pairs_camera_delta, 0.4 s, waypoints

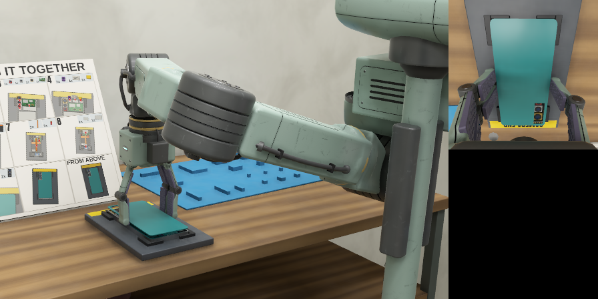R -137 110 1267, -4 97 26, -82 12 -56, 75. Base. Camera 477, 3 -97 -26

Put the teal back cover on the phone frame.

position x=+0 y=+2 z=+0 rotation rx=+0.4 ry=+0.1 rz=-0.3 grip=-2 | base forward=+0 left=+0 turn_left=+0.0
